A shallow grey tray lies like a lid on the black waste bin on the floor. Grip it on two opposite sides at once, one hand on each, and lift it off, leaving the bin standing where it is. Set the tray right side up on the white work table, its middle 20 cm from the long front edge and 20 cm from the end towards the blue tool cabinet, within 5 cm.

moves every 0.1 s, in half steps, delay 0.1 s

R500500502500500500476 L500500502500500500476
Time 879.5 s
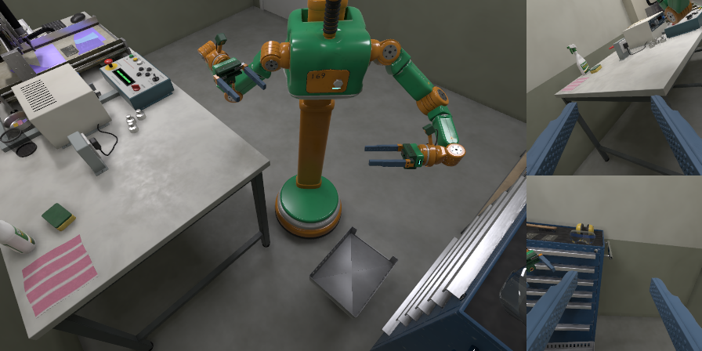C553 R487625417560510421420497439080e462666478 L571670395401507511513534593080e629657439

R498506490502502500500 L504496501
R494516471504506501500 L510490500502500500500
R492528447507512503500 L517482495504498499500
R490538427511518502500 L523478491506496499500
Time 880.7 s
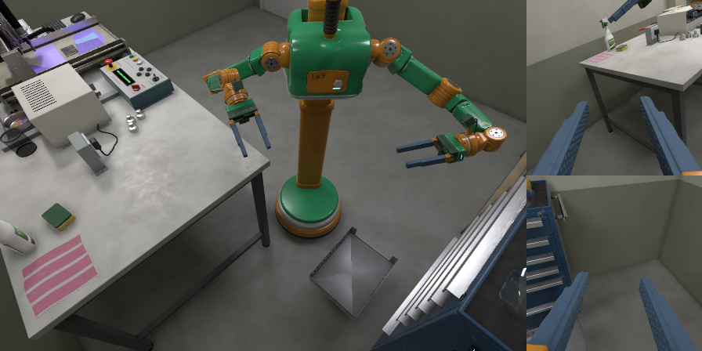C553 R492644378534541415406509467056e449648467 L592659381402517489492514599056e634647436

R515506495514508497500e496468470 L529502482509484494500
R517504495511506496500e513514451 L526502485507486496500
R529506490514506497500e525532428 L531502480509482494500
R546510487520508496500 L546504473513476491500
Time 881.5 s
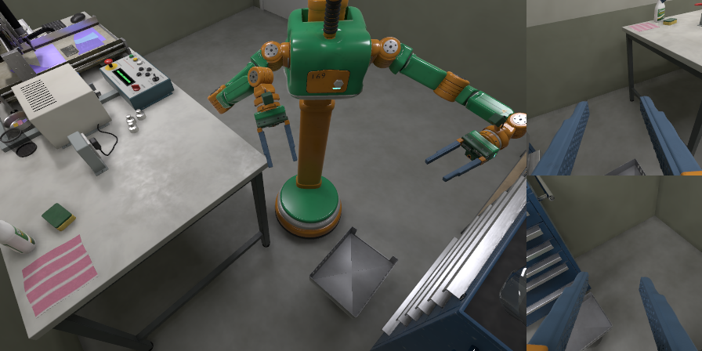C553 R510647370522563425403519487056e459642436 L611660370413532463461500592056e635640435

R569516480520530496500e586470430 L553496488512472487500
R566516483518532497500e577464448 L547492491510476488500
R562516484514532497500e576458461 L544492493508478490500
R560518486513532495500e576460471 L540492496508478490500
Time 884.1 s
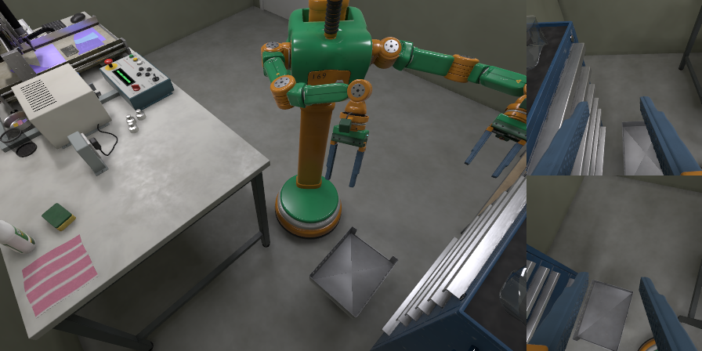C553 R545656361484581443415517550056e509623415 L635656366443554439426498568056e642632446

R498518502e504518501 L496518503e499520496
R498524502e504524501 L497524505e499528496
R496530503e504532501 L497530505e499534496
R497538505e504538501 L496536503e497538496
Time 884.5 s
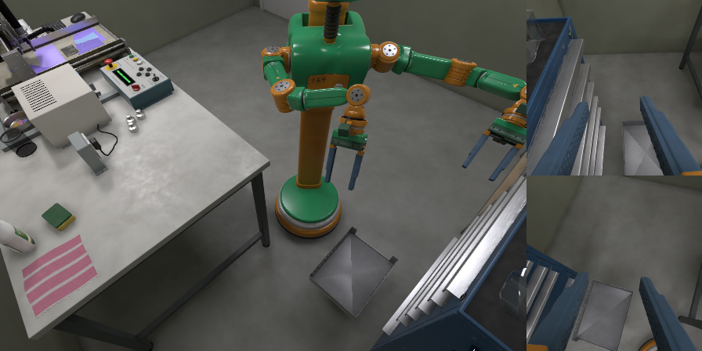C553 R545661361484581443415517550056e509627415 L635660366443555439426498568056e642636446

R496544503e504544501 L496540503e499544496
R498548502e504548501 L497546505e499550496
R498552502e504552499 L497552505e498552498
R497552505e502548500 L496552503e500546498
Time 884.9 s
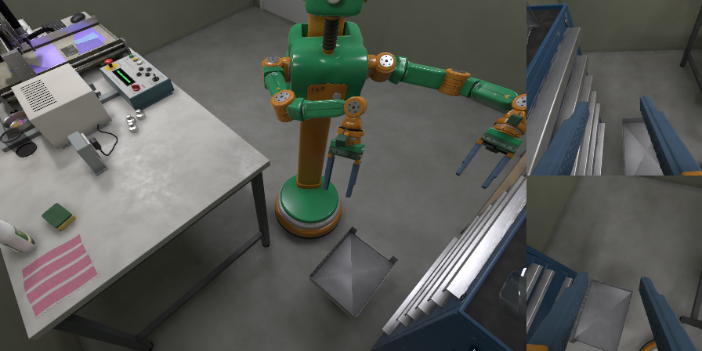C553 R545670361484581443415517550056e509636415 L635670366443554439426498568056e642645446

R497548505e502544500 L496548503e499544496
R498544502e504544501 L496546503e499546496
R498546502e506546501 L496546503e499546496
R498544502e504546501 L497544505e499546496
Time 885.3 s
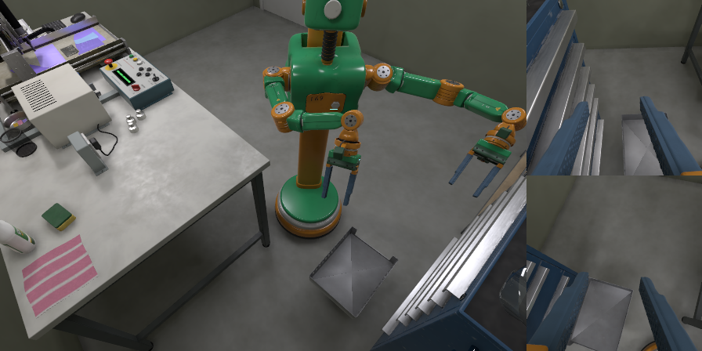C553 R545681361484581443415517550056e508647415 L635681366443554439426498568056e642655446

R496542503e504544501 L497542505e499546496
R497544505e504544501 L496542503e499544496
R496544503e504544501 L496544503e499546496
R498544502e504544501 L498544502e499546496
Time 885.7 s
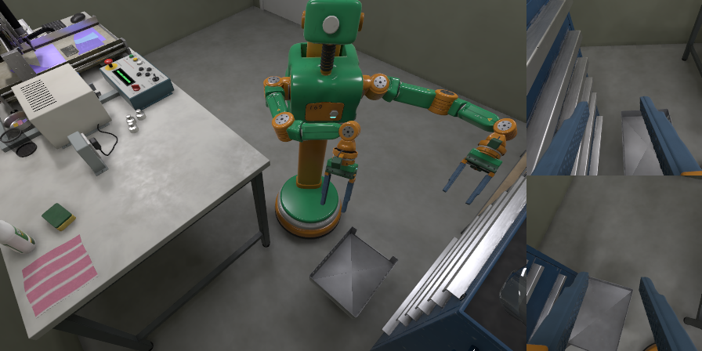C553 R545692362484581443415517550056e508659415 L635692366443554439426498568056e642668446

R498546502e504544501 L496544503e499546496
R498542502e504544501 L496540503e499546496
R496542503e504544501 L497542505e499548496
R496546503e504546501 L496544503e499548496
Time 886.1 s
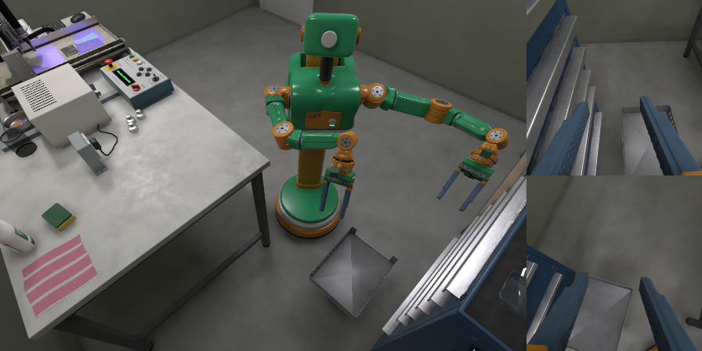C553 R545701361484581443415517550056e509666415 L635701366443555439426498568056e642675446

R498546502e504546501 L496546503e499546496
R498546502e504546501 L498546502e499546496
R498542502e504544501 L498542502e499546496
R498542502e504544501 L496542503e499546496
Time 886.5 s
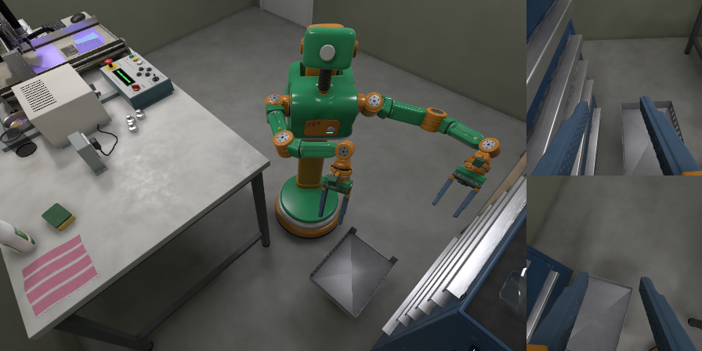C553 R545711361484581443415517550056e509677415 L635711366443554439426498568056e642685446

R498544502e504544501 L496544503e499548496
R496546503e502546500 L498544502e499548496
R496546503e502546500 L498544502e499546496
R498548502e504546501 L496548503e500546498
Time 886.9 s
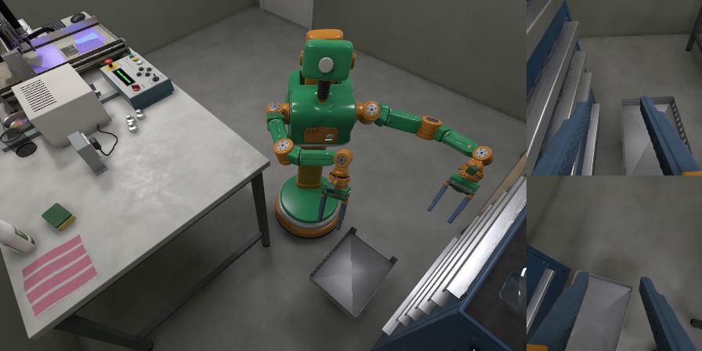C553 R545721361484581443415517550056e509686415 L635720366443554439426498568056e642695446

R498546502e504546501 L496546503e500546498
R498542502e504544501 L498542502e499546496
R498542502e504544501 L499542504e499546496
R498544502e504544501 L496544503e500548498
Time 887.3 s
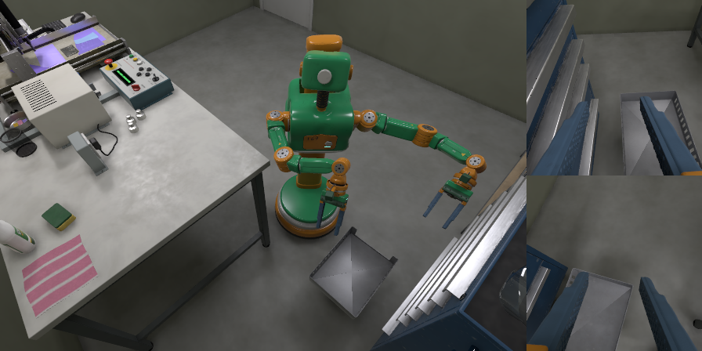C553 R545731361484581443415517550056e509696415 L635730366443554439426498568056e642705446

R498546502e502546500 L496546503e500548498
R496544503e502544500 L496542503e499546496
R496542503e502544502 L498542502e499544496
R498544502e504544501 L498544502e499546496
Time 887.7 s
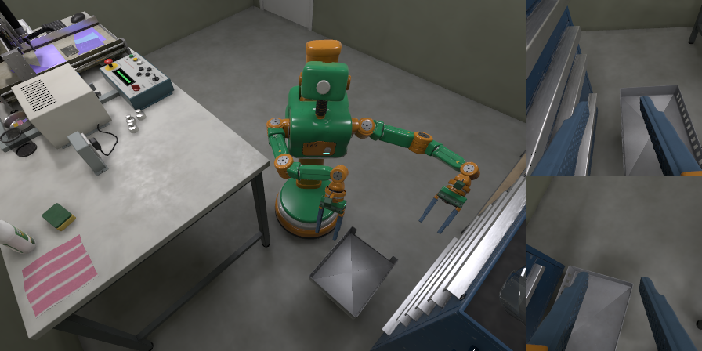C553 R545741362484581443415517550056e508706415 L635740366443554439426498568056e642715446

R498544502e504546501 L498542502e499546496
R498542502e504544501 L496540503e499546496
R498536502e504540501 L496536503e499544496
R498530502e506534501 L498530502e499540496
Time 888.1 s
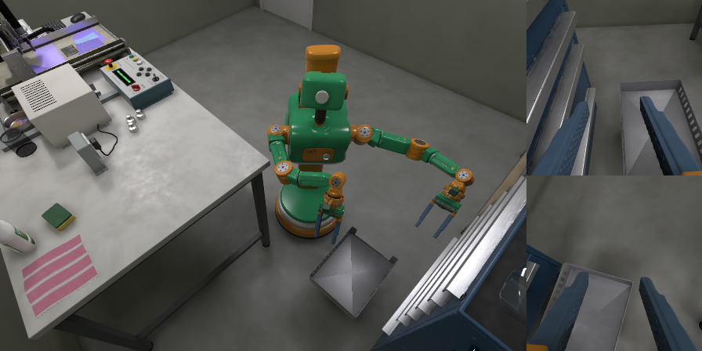C553 R545750362484581443415517550056e509716415 L635750366443554439426498568056e642725446

R498524502e504526501 L498524502e497528496
R498518500e504518499 L498516502e499520496
R498512500e504512499 L496512503e499514496
Le500506498
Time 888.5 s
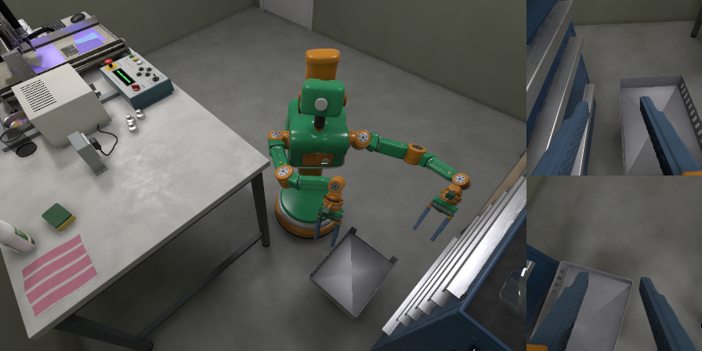C553 R545755362484581443415517550056e509722415 L635755366443555439426499568056e642731446

hold
hold
hold
R498504502 L498502500
R498510502e504510501 L498508500e497510494
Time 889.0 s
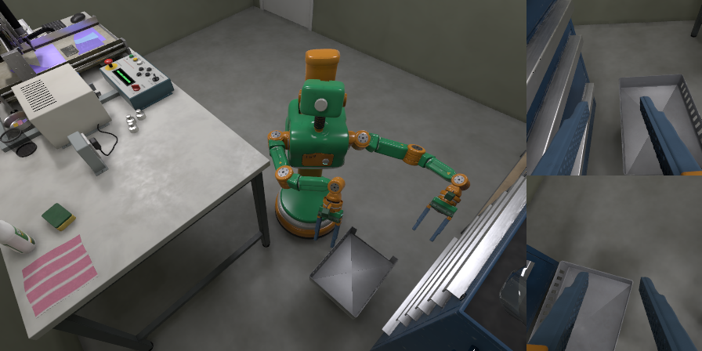C553 R545756361484581443415517550056e509723415 L635756366443555439426498568056e642732446

R498518502e504518501 L498516502e498518498
R498526502e504526501 L498526502e500530498
R498534502e502536502 L498534502e497538496
R498542502e502544500 L498542502e500544498
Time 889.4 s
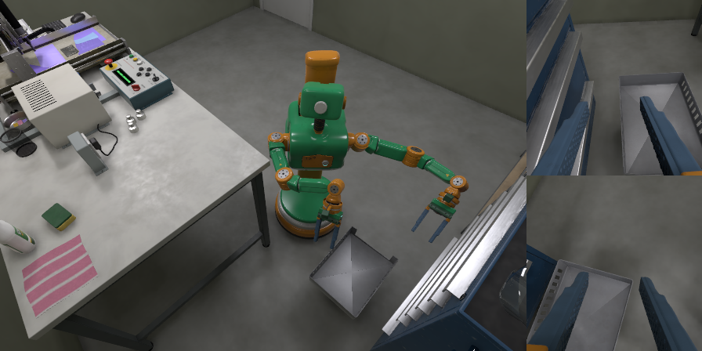C553 R545760362483581443415517550056e509726415 L635760366443555439426498568056e642735446

R498550502e502548500 L498550502e500546500
R498554500e502550500 L498554502e500548500
R498550500e502548500 L498550502e500548500
R498548502e502546500 L496546503e500548498
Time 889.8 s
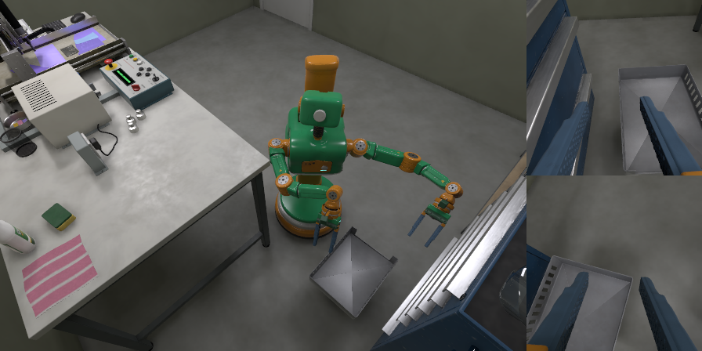C553 R545771362484581443415517550056e509737415 L635771366443554439426498568056e642745446

R498544502e502544500 L496544503e500546498
R498540502e504540501 L498540502e499542496
R498540502e504542501 L498540500e499542496
R498542502e504544501 L498542500e499544496
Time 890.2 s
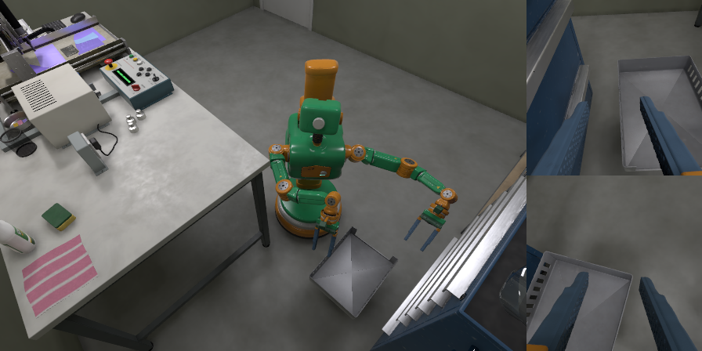C553 R545781362484581443415517550056e509746415 L635780367443554439426498568056e642755446

R498544502e504544501 L498542502e500546498
R498548502e502546500 L498546502e500548498
R498546500e502546500 L498546502e500548498
R498544500e504546501 L498544502e500546498
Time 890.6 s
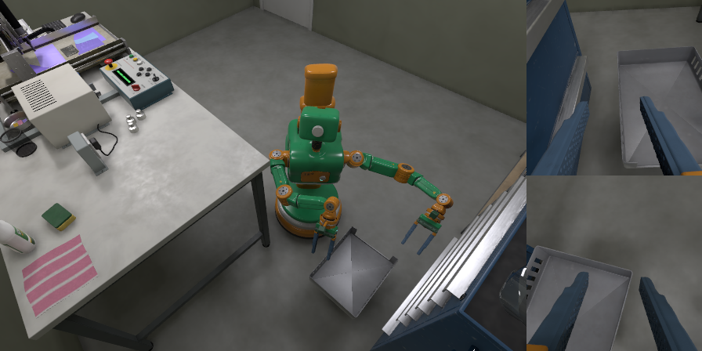C553 R545791362484581443415517550056e509756415 L635790366443554439426498568056e642765446

R500542502e504544501 L498542502e500546498
R500546502e504546501 L498544500e500546498
R498544500e502546500 L498544500e500546498
R498546500e502546500 L498546502e500546498
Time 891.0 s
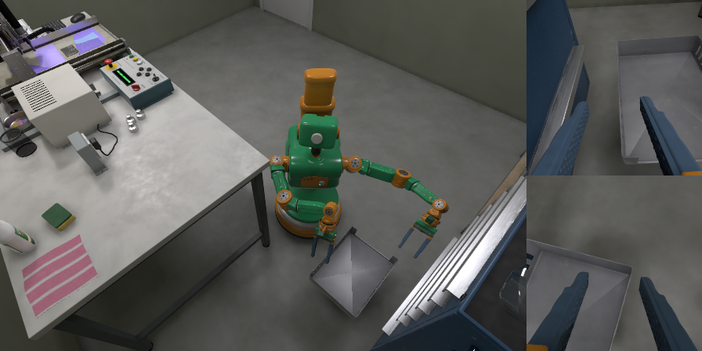C553 R545801362484581443415517550056e509766415 L635800366443554439426498568056e642775446

R498542502e502542500 L498542502e500544498
R498542502e502542500 L498540500e500544498
R498542502e502544502 L498542500e500544498
R498542500e504544501 L498542502e500546498
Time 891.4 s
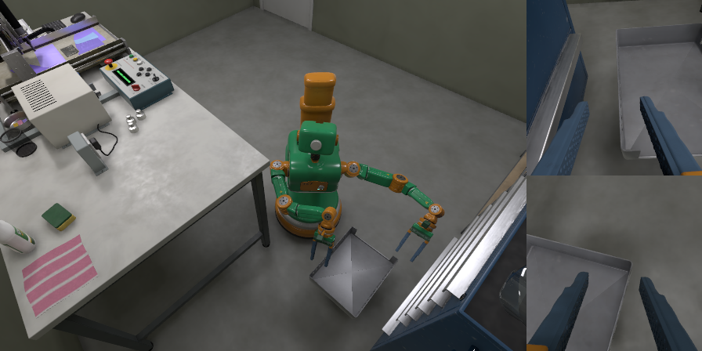C553 R545810362484581443415517550056e509776415 L635810366443554439426498568056e642785446

R500538500e504542501 L500536502e500544498
R500530502e504536501 L498530502e499540496
R498520502e504524501 L498520500e497528496
R498512500 L498512500e499512496
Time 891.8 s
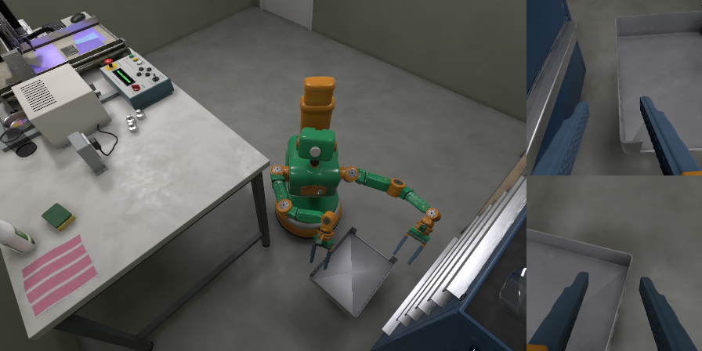C553 R545818362484581443415517550056e509785415 L635818367443555439426498568056e642794446

Le499504496
hold
hold
R499506504502508500500 L494500499
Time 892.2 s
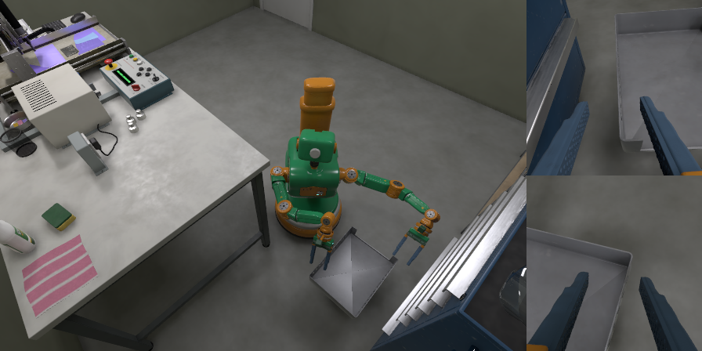C553 R545820362484581443415517550056e509786415 L635820366443554439426498568056e642795446

R500510508504516501500 L487504496502500502500
R500520510506520501500e530496508 L480514492
R500534510506522501500e534502508 L477526486502502502500
R497550505504516501500 L479540488
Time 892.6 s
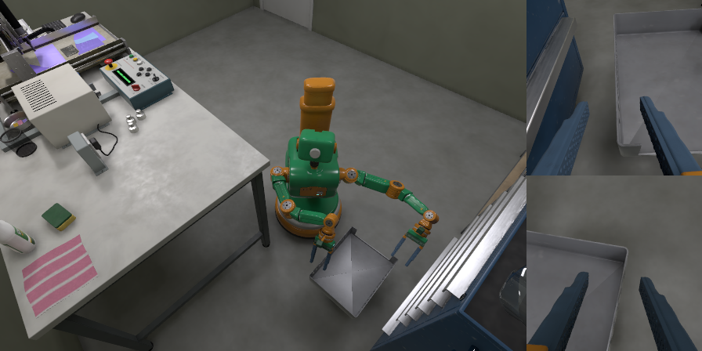C553 R545822363478582448420515558056e513786416 L632821365442555440427497568056e642796445

R495560497502508500490 L486550489500500500485
R495554495 L490550492500500500500
R495544497500500500488 L493540493500500500477
R495534497 L493530497
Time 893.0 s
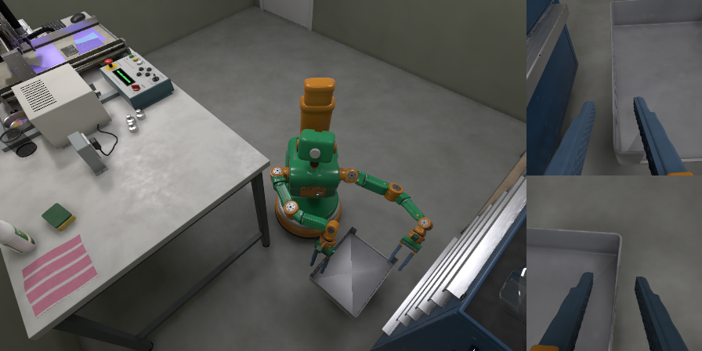C553 R544834362474583451425514565046e515791416 L629831363441555440427496568041e641800444

R498528498 L495524497
R498516500 L496514499
L498504500
hold
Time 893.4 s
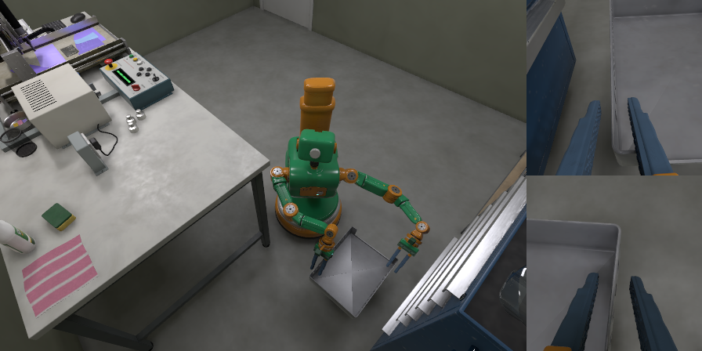C553 R544840362473583451425514565034e515794416 L628837362441555441427496568030e640802443

hold
R500498500500500500466 L498498502500500500471
hold
hold
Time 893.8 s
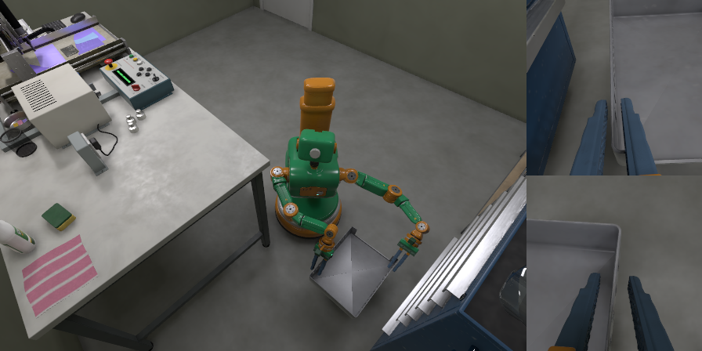C553 R544840361474583451425514565010e515794416 L628836362441555441427496569003e640802443

hold
L504502499
hold
R501502496
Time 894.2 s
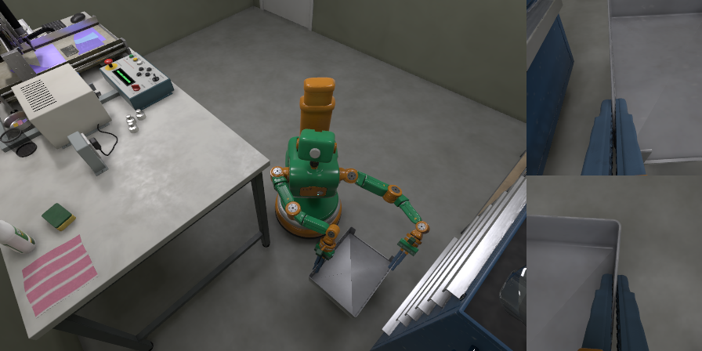C553 R544840362470584454426510567004e518793417 L627836362440554441428496569003e640802443

hold
hold
R502484491 L506486499
R502466491 L504468499
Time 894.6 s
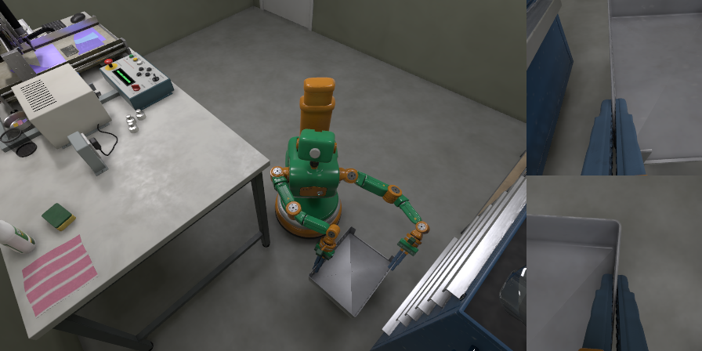C553 R544839363469584455426509567004e518793417 L627836362440554441428496570003e640802443

R499446494 L501450504
R493442495494492489500 L496448509
R485462497494490489500 L486466513502494500500
R481484498 L483490516502494500500
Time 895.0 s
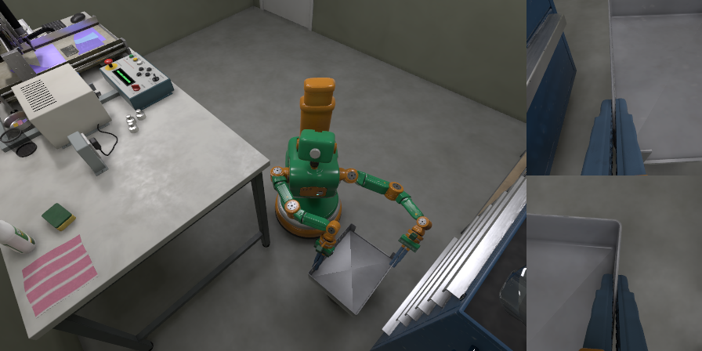C553 R541830363470583453425510566003e515788416 L625825363441554439427497568003e643798447

R487494498496492491500 L490502512504496499500
hold
L503502504
hold
hold
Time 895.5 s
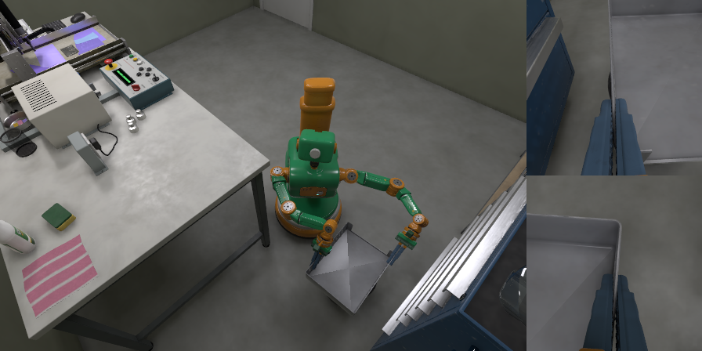C553 R539829363470583453425510565003e513788416 L623825364442554439426497568003e644797450

hold
R504492497 L505500503
R504486497e476494494 L505494503e500492498
R503480495e476488494 L504486501e500482498
R501474496e475482495 L502478502e498476498
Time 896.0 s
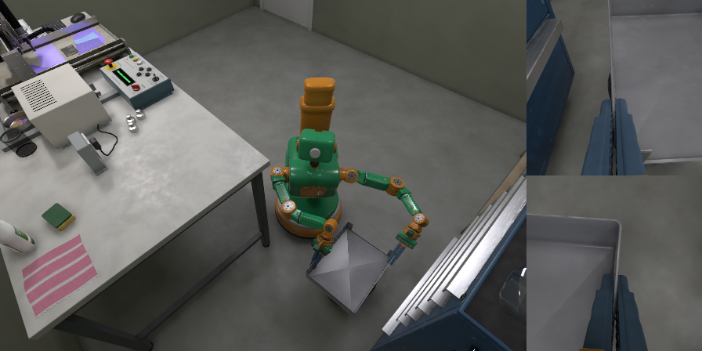C553 R539828363469583453425509565003e513787416 L623824364442554439426497568003e644796450

R501468496e476474494 L505472503e500472498
R503462495e478470494 L505468503e500470498
R503456495e478468494 L504462501e499468496
R502450498e478464494 L502458502e499466496
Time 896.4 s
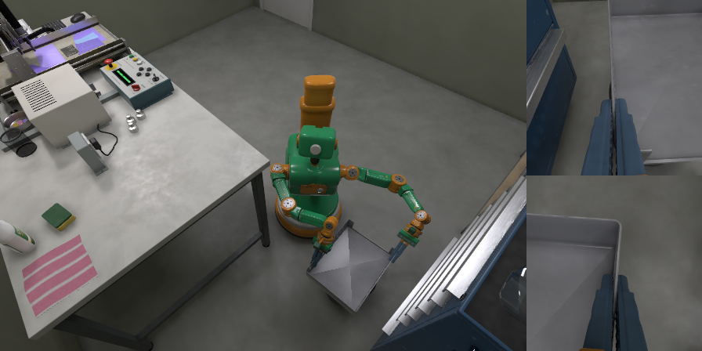C553 R539821363470583453425509565003e513781416 L623817364442554439426497568003e644790450

R502456498e478466494 L505464503e499468496
R503464495e476472494 L505470503e500470498
R503466495e476472494 L504472501e499470496
R503464495e476472494 L504470501e499470496
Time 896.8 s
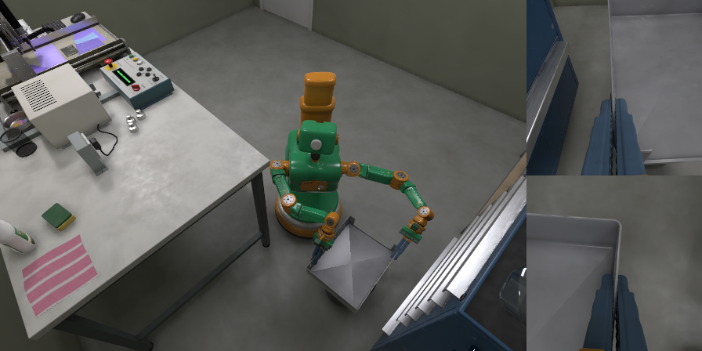C553 R539813363470583453425509565003e513773416 L623809364442554439426497568003e644782450

R503464495e476472494 L504470501e499470496
R501464496e476472494 L505470503e497470496
R502460498e476468494 L503466504e498466498
R502456498e476464494 L503464504e500462498
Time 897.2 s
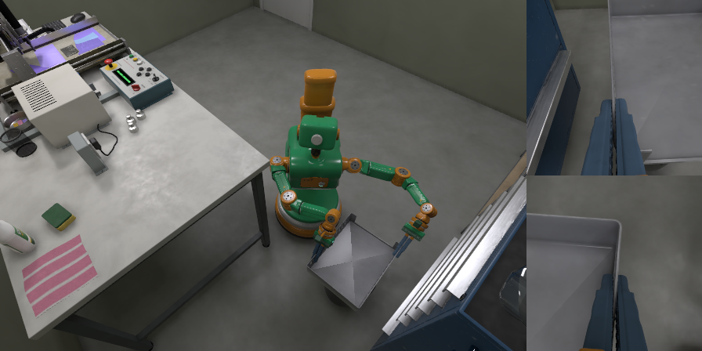C553 R539806363470583453425509565003e513766416 L623802364442554439426497568003e644775450

R503458495e478466494 L504464501e499464496
R503460495e478468494 L504466501e499466496
R502462498e476470494 L505468503e497468496
R502458498e476466494 L505464503e498464498
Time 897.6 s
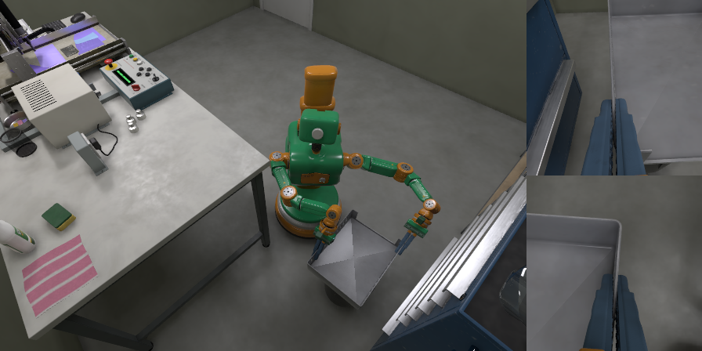C553 R539797363470583453425509565003e513758416 L623793364442554439426497568003e644767450

R501456496e476464494 L503464504e500460498
R501458496e476464494 L505464503e500462498
R504462497e476468494 L505466503e499466496
R504460497e478468494 L504466501e499468496
